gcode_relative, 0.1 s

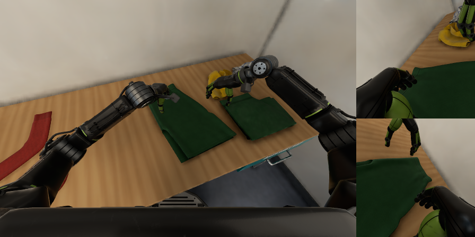R 528 -185 933, -2 0 -100, 54 84 -1, 80, tips 15 -1 124, 21 94 125, 4 94 125, -13 95 122, -28 95 107. L 517 61 930, 16 -10 -98, -97 17 -18, 80, tips 15 0 125, 21 -94 126, 4 -94 125, -13 -95 122, -27 -94 108. Base. Head 0 54. Camera 96 -1 1388, 58 0 -81, 0 -100 0

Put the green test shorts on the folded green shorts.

T1 G91 G1 X5.2 Y7.9 Z-0.5 A0.5 B0.1 C-2.9 S84.0
T1 M100 (thumb) 0.0 -1.7 0.0
T1 M100 (middle) 0.0 1.5 0.0
T1 M100 (ring) -0.4 1.5 0.0
T2 G91 G1 X-5.4 Y0.8 Z-0.3 A-0.1 B1.3 C2.9 S84.2
T2 M100 (middle) 0.0 -1.5 0.0
T2 M100 (ring) 0.0 -1.5 0.0
T2 M100 (little) -0.6 -1.0 -0.7
